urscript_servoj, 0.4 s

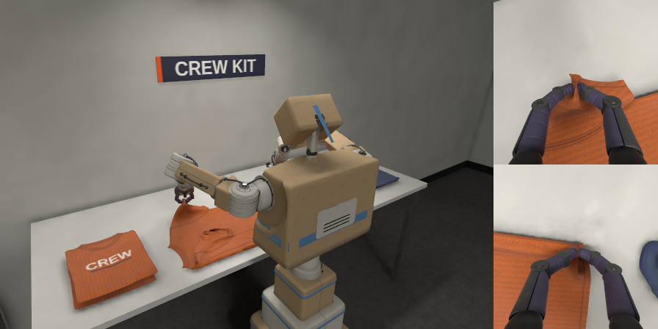R joints 105 20 -123 78 -56 4 -120, 536 -237 849, 27 0 -96, 0 -100 0, 0, tips 0 -6 146, 0 11 146. L joints 102 24 -127 67 -35 4 -146, 634 247 871, 52 -16 -84, -30 -96 0, 1, tips 0 8 147, 0 -9 147. Torso joints 455. Base. Camera -691 743 1633, 77 -51 -37, -55 -84 1
servoj([1.8345, 0.3541, -2.1469, 1.3673, -0.9796, 0.0665, -2.0936]) # right
rq_move(255) # right
set_thumb([0.000, -0.006, 0.146]) # right
set_index([0.000, 0.011, 0.146]) # right
servoj([1.7878, 0.4106, -2.2085, 1.1633, -0.6067, 0.0643, -2.5465]) # left
rq_move(253) # left
set_thumb([0.000, 0.008, 0.147]) # left
set_index([0.000, -0.009, 0.147]) # left
set_torso([0.455])
set_base([0.000, 0.000, 0.0000])

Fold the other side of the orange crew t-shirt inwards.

set_thumb([0.000, 0.023, 0.127]) # right
set_index([0.000, -0.030, 0.119]) # right
servoj([1.8249, 0.4231, -2.1999, 1.2117, -0.6528, 0.0512, -2.5101]) # left
rq_move(255) # left
set_thumb([0.000, -0.009, 0.139]) # left
set_index([0.000, 0.013, 0.136]) # left
